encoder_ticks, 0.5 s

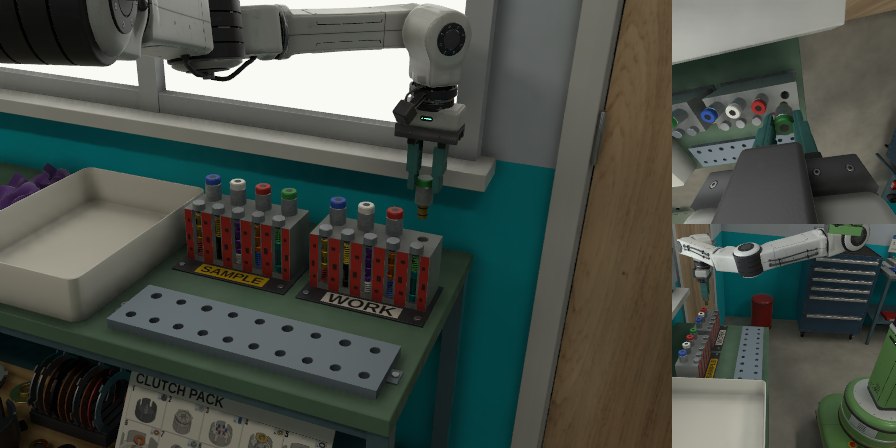R joints -19 73 83 63 -72 -89 -43, 896 -169 1003, -1 0 -100, -1 -100 0, 27. Torso joints 548. Base. Camera -131 -412 1434, 84 32 -44, 36 -93 2
1837,2881,2991,2765,1229,1035,1558,27,548,0,0,2048

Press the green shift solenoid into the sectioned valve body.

1851,2856,3000,2730,1247,1070,1574,16,548,0,0,2048
